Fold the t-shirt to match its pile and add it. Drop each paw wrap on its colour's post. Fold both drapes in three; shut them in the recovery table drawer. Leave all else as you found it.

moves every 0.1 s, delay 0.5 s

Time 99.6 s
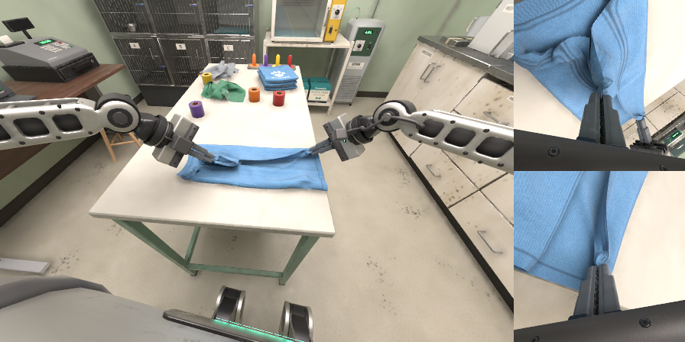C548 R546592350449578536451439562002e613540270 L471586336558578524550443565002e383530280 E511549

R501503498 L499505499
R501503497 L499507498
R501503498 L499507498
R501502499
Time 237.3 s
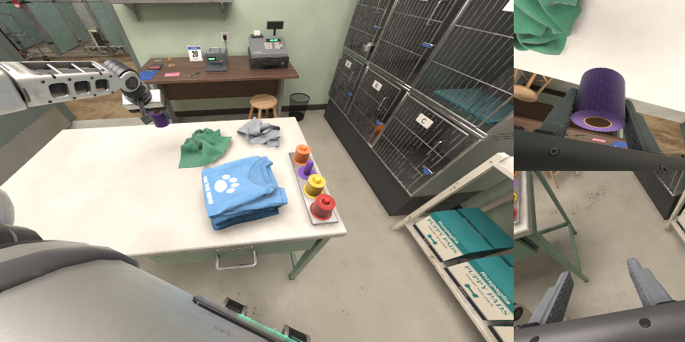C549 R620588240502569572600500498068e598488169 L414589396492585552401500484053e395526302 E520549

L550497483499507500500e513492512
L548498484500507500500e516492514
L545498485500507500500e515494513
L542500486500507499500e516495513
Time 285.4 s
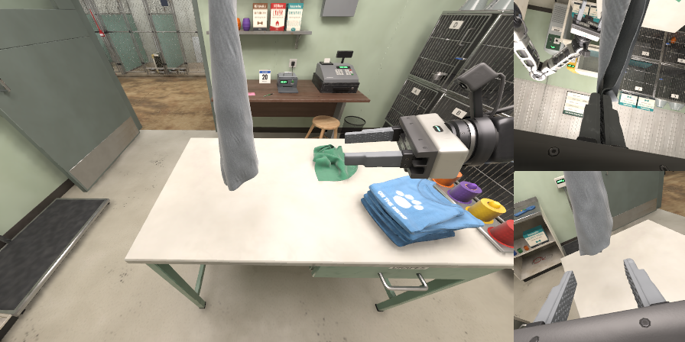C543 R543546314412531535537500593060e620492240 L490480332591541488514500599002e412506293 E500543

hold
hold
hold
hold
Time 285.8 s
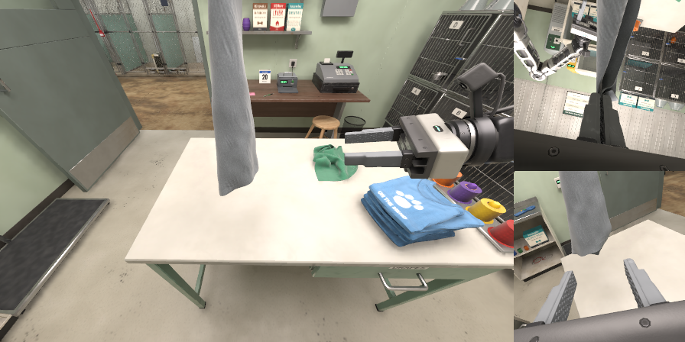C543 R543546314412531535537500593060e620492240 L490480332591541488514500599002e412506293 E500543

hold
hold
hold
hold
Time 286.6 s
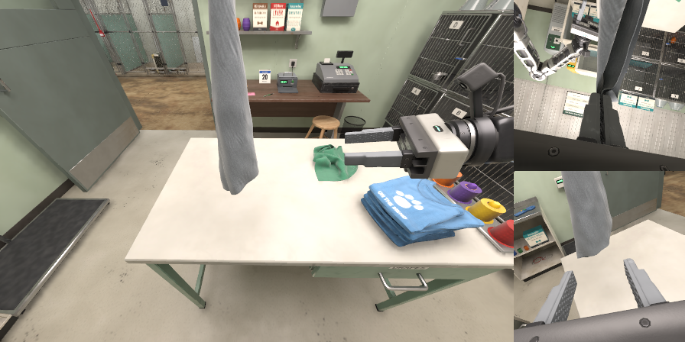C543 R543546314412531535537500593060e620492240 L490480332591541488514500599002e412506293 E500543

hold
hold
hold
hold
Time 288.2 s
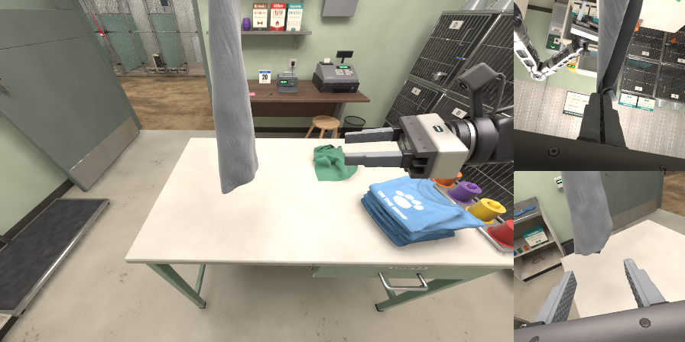C543 R543546314412531535537500593060e620492240 L490480332591541488514500599002e412506293 E500543

hold
L499500500503501500500
L499500500507503500500
L499500500511505501500
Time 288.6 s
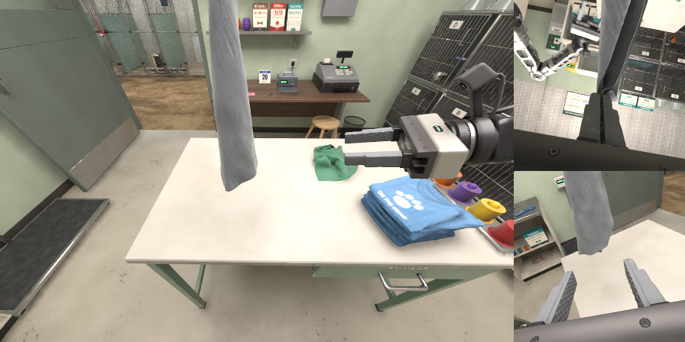C543 R543546314412531535537500593060e620492240 L490480332591541488514500599002e412506293 E500543

L498501500513506501500
L498501499514506501500
L498501499515506501500
L498502500515506501500
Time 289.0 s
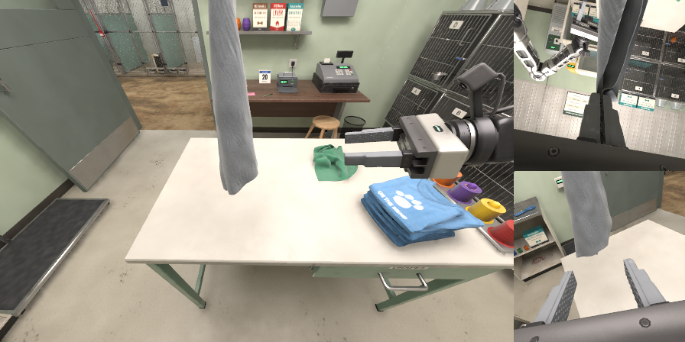C543 R543546314412531535537500593060e620492240 L490480332591541488514498599002e412506293 E500543

L498502500514506500500
L498502500514506500500
L498503500515506501500e498499499
L498503500515506501500
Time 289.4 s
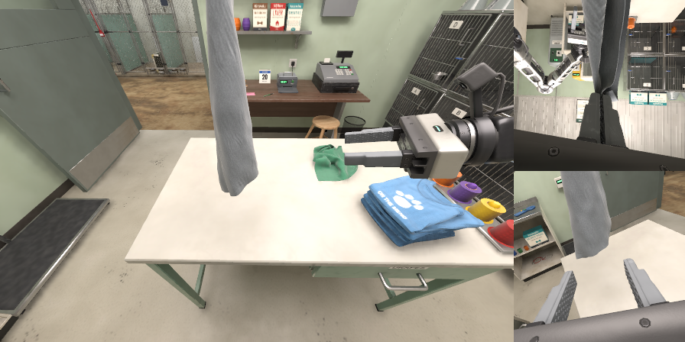C543 R543546314412531535537500593060e620492240 L489480332589544488522480595002e413506294 E500543

L498503500514506501500
L499504500514506501500
L499504500514506501500
L499504500514506501500
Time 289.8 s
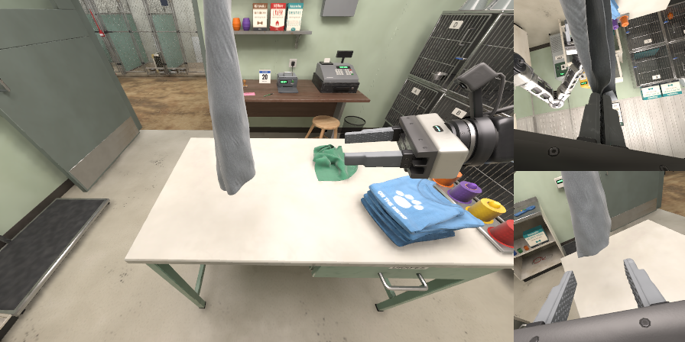C543 R543546314412531535537500593060e620492240 L488481332588547490531460586002e413507294 E500543

L499504499515507501500
L499505500515507500500e495503498
L499505500514506500500
L499505499514506501500
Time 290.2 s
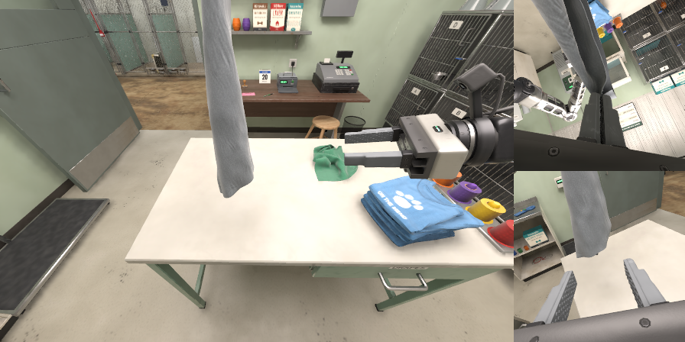C543 R543546314412531535537500593060e620493240 L488483332586550493539443572002e413507294 E500543

L499506500514506501500
L499506500514506501500
L499506500515506501500
L500507500515506501500
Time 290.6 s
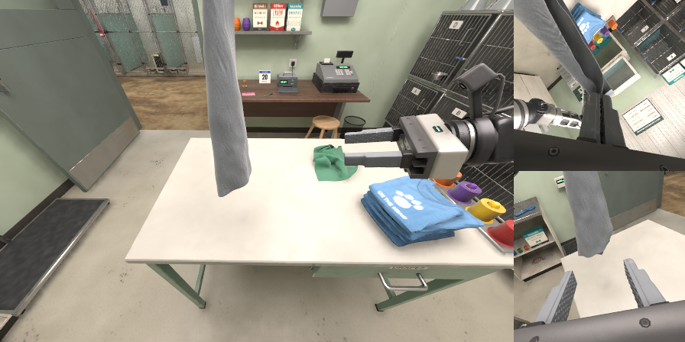C543 R543546314412531535537500593060e620493240 L487485332585552496546429554002e411508294 E500543

L500507500514506500500
L500507500513506500500
L500508500512506501500
L500510500508504501500
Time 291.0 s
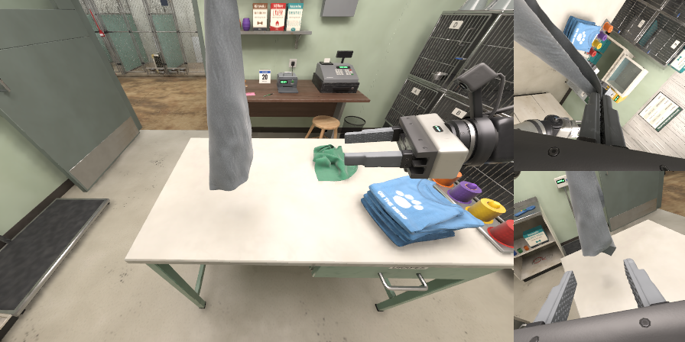C543 R543546314412531535537500593060e620493240 L487487332584554499551421533002e410511293 E500543

L500514501e493507497
L499519502
L499522501
L500526502
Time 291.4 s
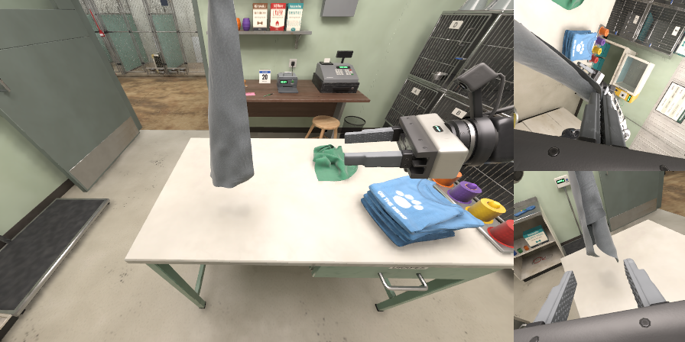C543 R543546314412531535537500593060e620492240 L487490332584554504553416511002e408514293 E500543

L500526502
L500521502
L500514501
L500507500
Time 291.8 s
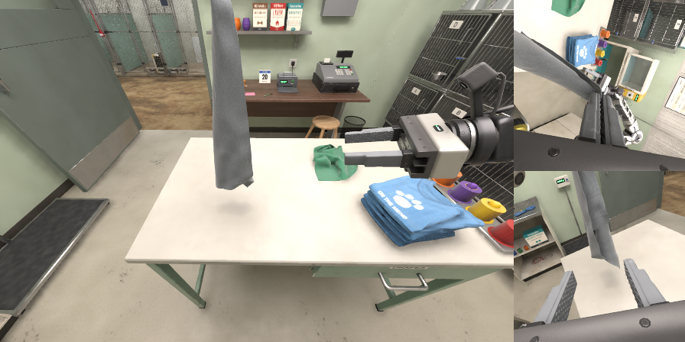C543 R543546314412531535537500593060e620492240 L487496332584554504554416503002e405517293 E500543

hold
L500500500
hold
hold
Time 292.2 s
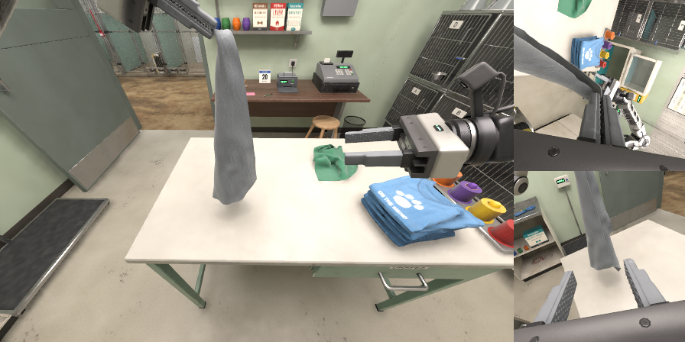C543 R543546314412531535537500593060e620492240 L487507333584554504554416503002e402524292 E500543

hold
hold
hold
hold
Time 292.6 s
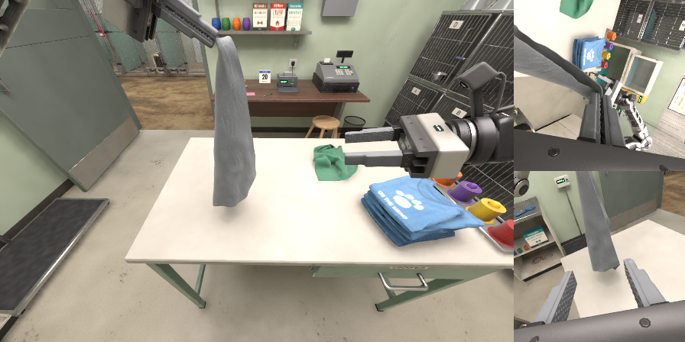C543 R543546314412531535537500593060e620492240 L487509333584554504554416503002e402525291 E500543

hold
hold
hold
hold
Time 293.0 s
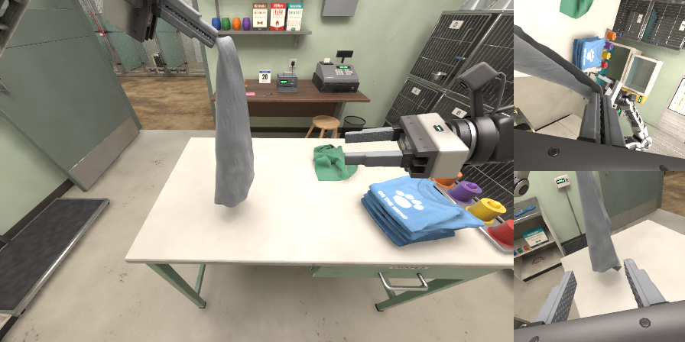C543 R543546314412531535537500593060e620492240 L487509333584554504554416503002e402525291 E500543

hold
hold
hold
hold
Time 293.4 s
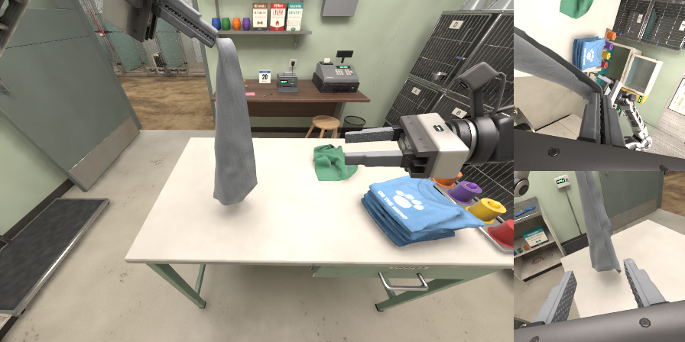C543 R543546314412531535537500593060e620492240 L487509333584554504554416503002e402525292 E500543

hold
hold
hold
hold
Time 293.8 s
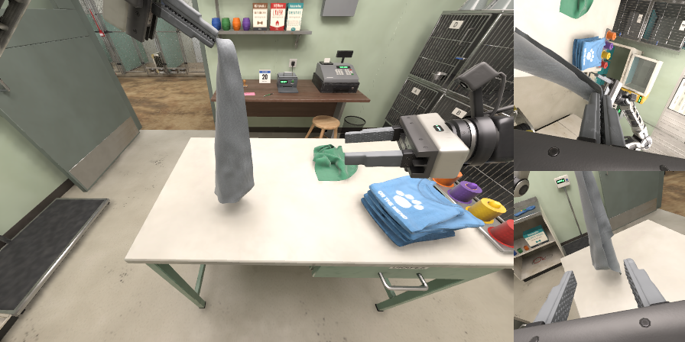C543 R543546314412531535537500593060e620492240 L487509333584554504554416503002e402525292 E500543

hold
hold
hold
hold
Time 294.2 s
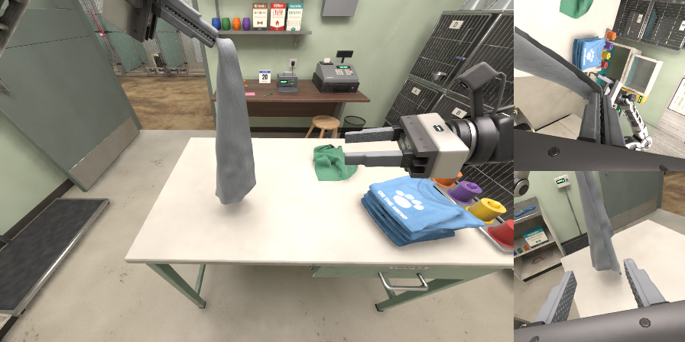C543 R543546314412531535537500593060e620492240 L487509333584554504554416503002e402525292 E500543

hold
hold
hold
hold
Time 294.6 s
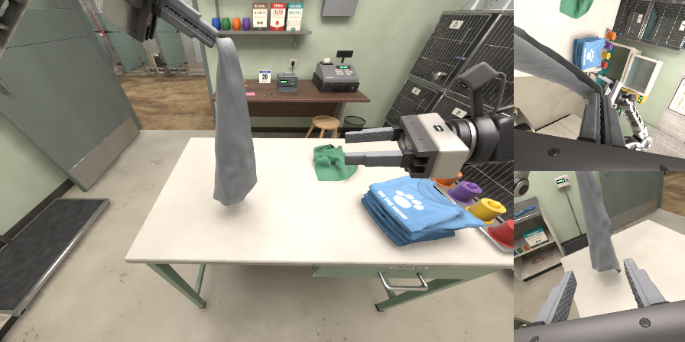C543 R543546314412531535537500593060e620492240 L487509333584554504554416503002e402525292 E500543

hold
hold
hold
hold
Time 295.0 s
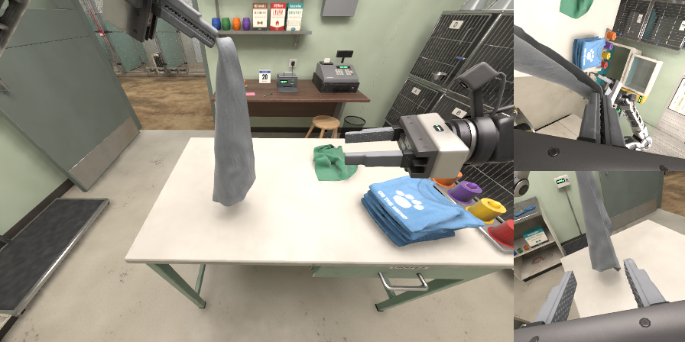C543 R543546314412531535537500593060e620492240 L487509333584554504554416503002e402525292 E500543

hold
hold
hold
hold
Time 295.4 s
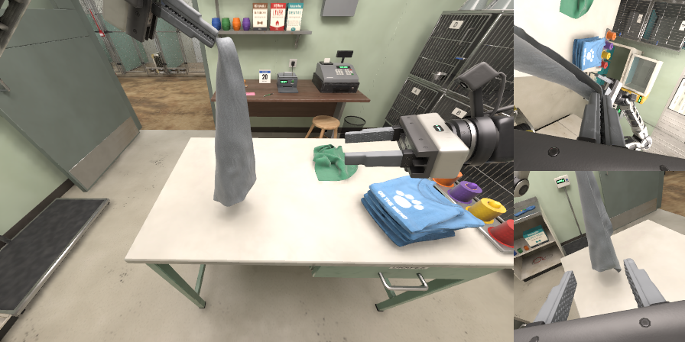C543 R543546314412531535537500593060e620492240 L487509333584554504554416503002e402525292 E500543

hold
hold
hold
hold
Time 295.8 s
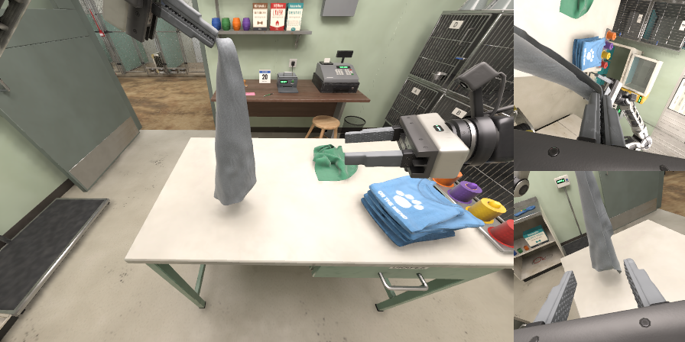C543 R543546314412531535537500593060e620492240 L487509333584554504554416503002e402525292 E500543

hold
L500500500498497499500
L499500500496493497500
L498500500493490496500
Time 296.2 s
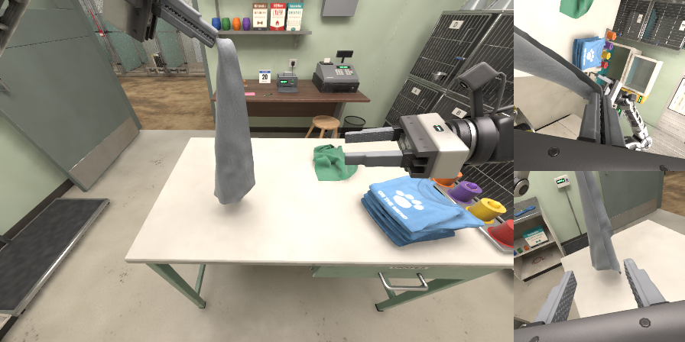C543 R543546314412531535537500593060e620492240 L487509333584554504554416503002e402525292 E500543

L498499500491488496500e489500491
L499499500491487496500
L499499500491487495500
L498500501490487495500
L498500501490487495500
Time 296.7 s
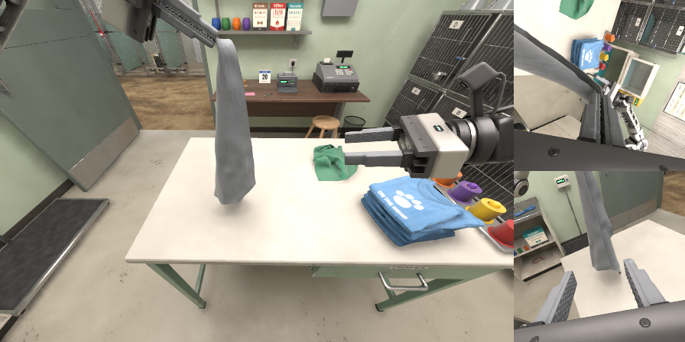C543 R543546314412531535537500593060e620492240 L487509333585553507552415508002e400526291 E500543

L498499500491487496500
L498499500490487496500
L498499501490486495500e493493491
L498499501491486495500
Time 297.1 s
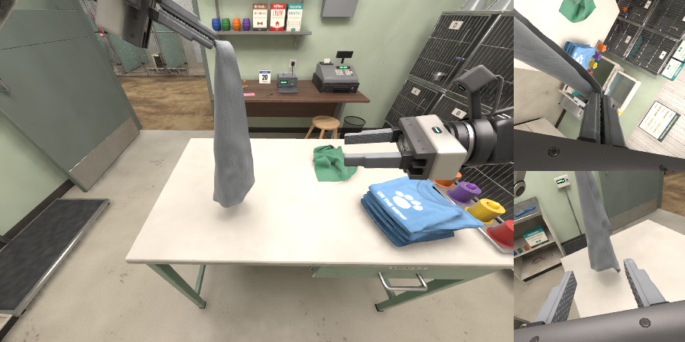C543 R543547314412531535537500593060e620493240 L486509333586549516543415529002e396527287 E500543

L498499500491487495500
L498499500490487495500
L498500501490487496500
L498500501490487496500
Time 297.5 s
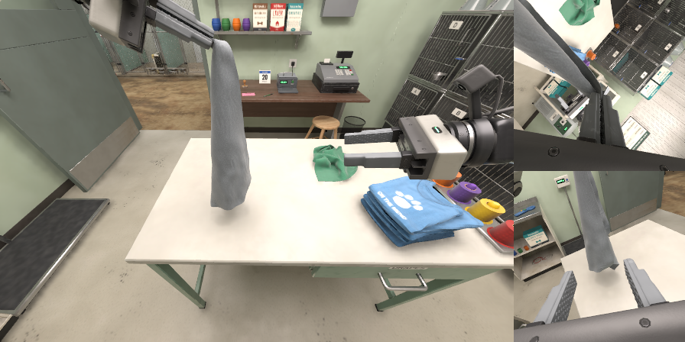C543 R543547314412531535537500593060e620493240 L485509333585546526530418549002e393526284 E500543

L498499501490487495500
L498499501490486495500
L498500501490486496500
L498500501491487496500
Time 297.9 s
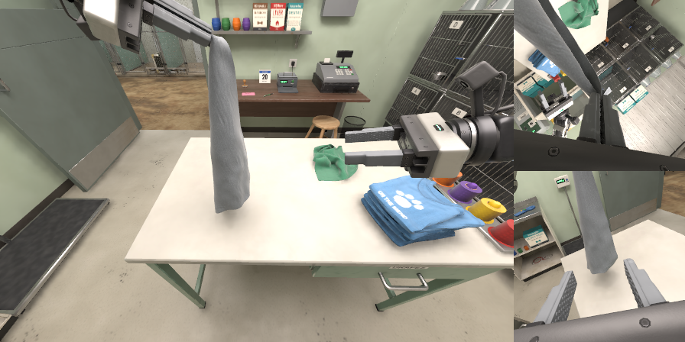C543 R543546314412531535537500593060e620492240 L484508334582545537512425565002e390524280 E500543

L498500501491487495500
L498499501490487495500
L498499501490487496500
L498500501490486496500e501490499
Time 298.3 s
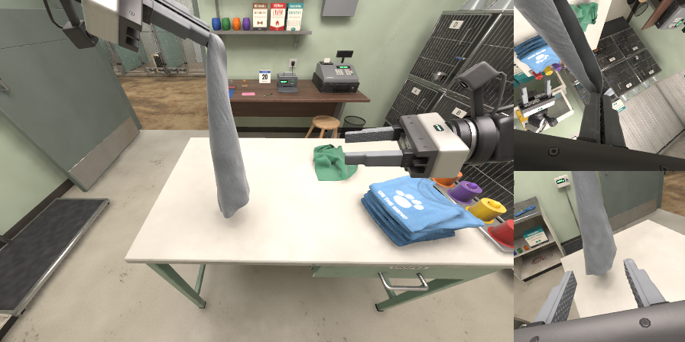C543 R543546314412531535537500593060e620492240 L483508334576546546493435576002e389521278 E500543

L498500501490486495500
L498499501490487495500
L497500501490487496500
L497500501491486496500
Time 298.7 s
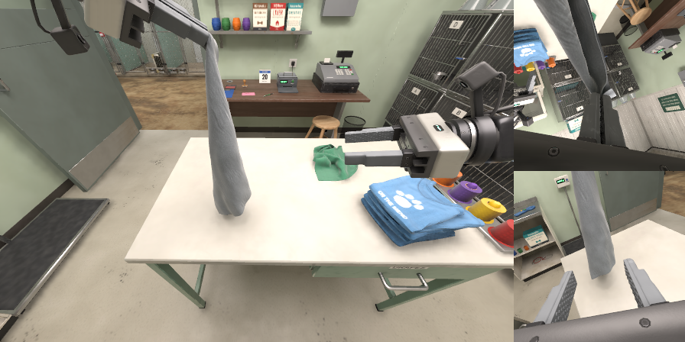C543 R543546314412531535537500593060e620492240 L483507334569548554473448581002e389518278 E500543

L498500501491487495500
L498500501491487495500
L498500501492487493500
L498500501495487492500
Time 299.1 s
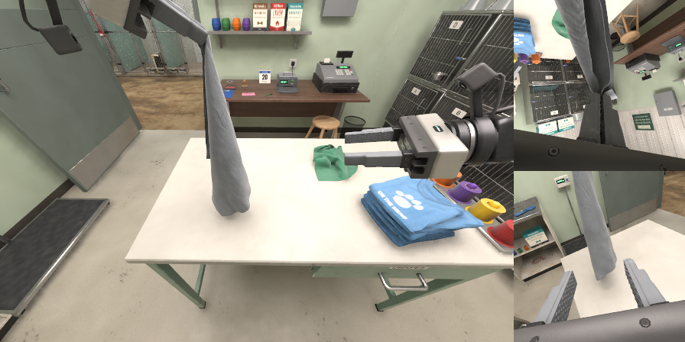C543 R543546314412531535537500593060e620492240 L482507335561552559454462580002e390515278 E500543

L498500501498492495500
hold
L500500500
hold
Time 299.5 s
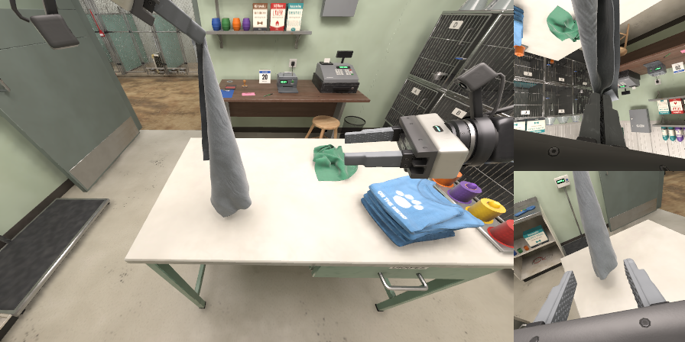C543 R543546314412531535537500593060e620492240 L480507335553557563436477574002e392511279 E500543

hold
hold
L499500500499494495500
L498500501498488491500e499497497
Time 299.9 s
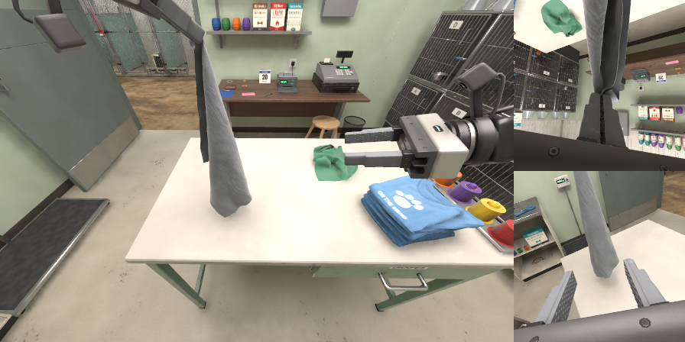C543 R543546314412531535537500593060e620492240 L480508336549556567426485566002e393511279 E500543

L497499501497486490500
L497499501497486490500
L498500502497487491500
L498500502497487491500
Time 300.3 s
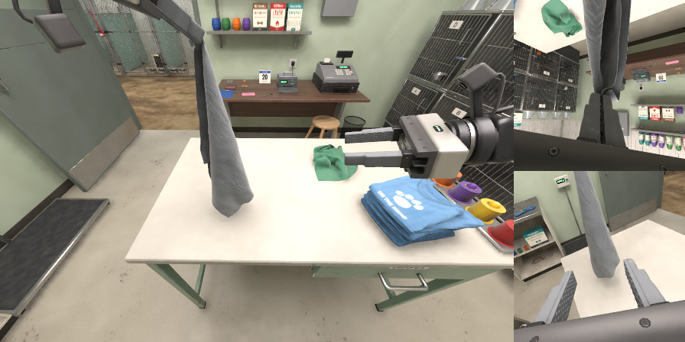C543 R543546314412531535537500593060e620492240 L480508336549556567426485566002e393511279 E500543

L497500502497486490500
L497500502498486490500
L497500502498486490500
L497500502497486490500
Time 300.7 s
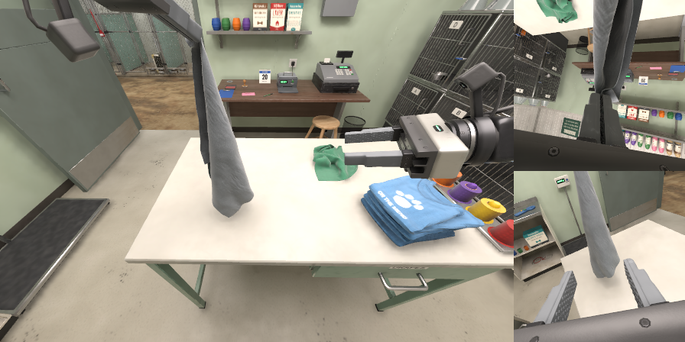C543 R543546314412531535537500593060e620492240 L479507336543552573414499551002e392509278 E500543

L497500502497487490500e506493502
L497500502497487490500
L497500501497486491500
L497500502497486491500
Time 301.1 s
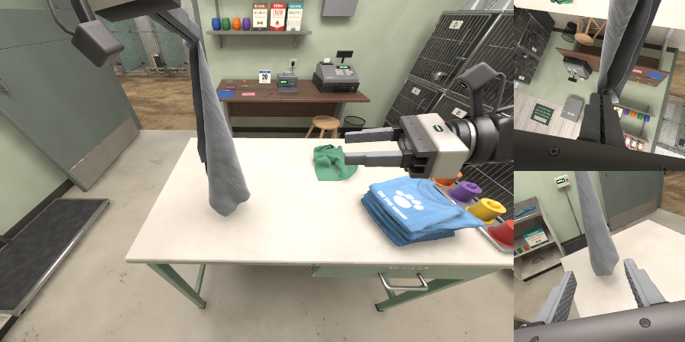C543 R543546314412531535537500593060e620492240 L478507337535550579406514532002e394508279 E500543

L497500503497486490500
L497500502497486490500
L497500502498486490500
L497500502498487490500
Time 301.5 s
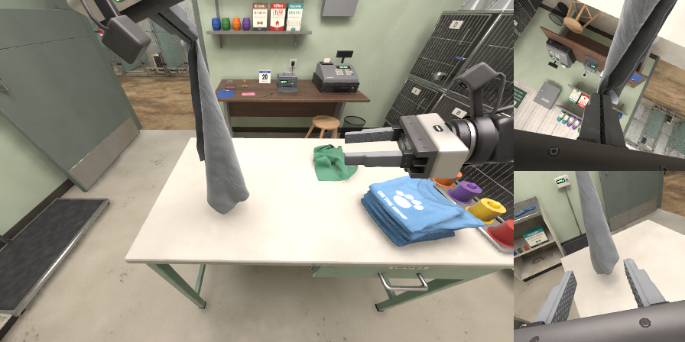C543 R543546314412531535537500593060e620492240 L476507338526549583405529512002e396506280 E500543

L497500503497487490500
L497500503497486490500
L497500503497486491500
L497500502498486491500e508493503
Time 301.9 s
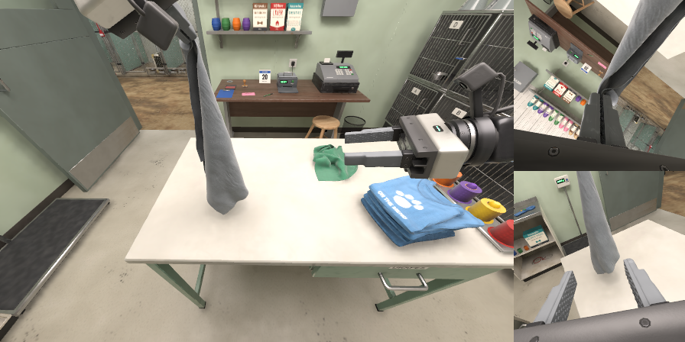C543 R543546314412531535537500593060e620492240 L475507339515550585410543490002e400504283 E500543

L496499502498486490500
L496499502497487490500
L497500503497487490500
L497501503497486490500
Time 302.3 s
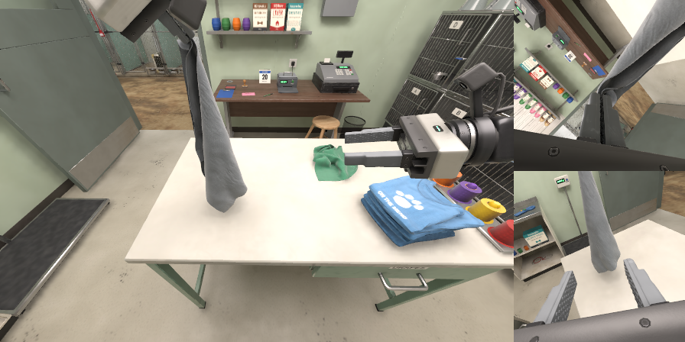C543 R543546314412531535537500593060e620492240 L474508340505552585422555471002e403502285 E500543

L496500503497486491500
L497500503498487491500e507492500
L497500502498490492500
L498500501499493495500e502492496
